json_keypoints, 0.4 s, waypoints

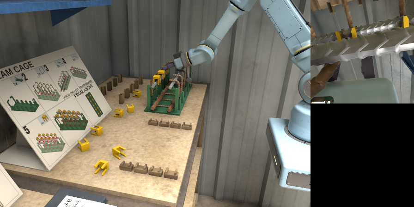R 628 -244 159, 91 1 -42, 0 100 2, 34. Base. Camera 376 880 468, 24 -89 -39, -97 -26 0
{"arm": {"points": [518.8, -244.7, 209.2, 627.7, -270.7, 158.3, 627.8, -217.0, 159.5]}, "base": [0.0, 0.0, 0.000]}

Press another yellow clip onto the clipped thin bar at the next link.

{"arm": {"points": [516.0, -244.4, 218.4, 624.7, -269.9, 167.0, 625.0, -216.6, 168.8]}, "base": [-0.4, 0.0, 0.000]}
